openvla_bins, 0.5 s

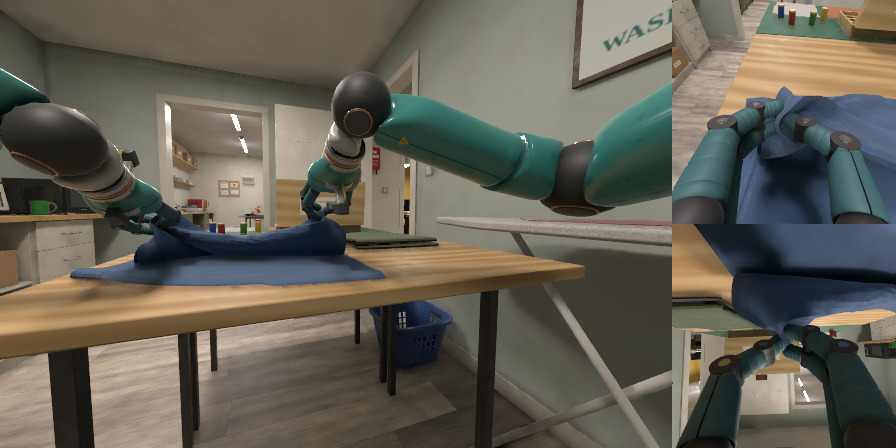R -30 -27 468, -26 50 83, -95 2 -31, 0, tips 0 -5 142, 12 7 145, -12 5 144. L -357 2 445, -27 38 88, 95 -3 30, 0, tips 0 6 142, 12 -8 144, -12 -9 145. Base. Camera 110, 0 -100 -6

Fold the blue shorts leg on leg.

137 156 103 128 128 128 0 128 128 128 128 128 128 128 128 128 132 143 113 130 128 128 0 128 128 128 128 128 128 128 128 128 128 128 128
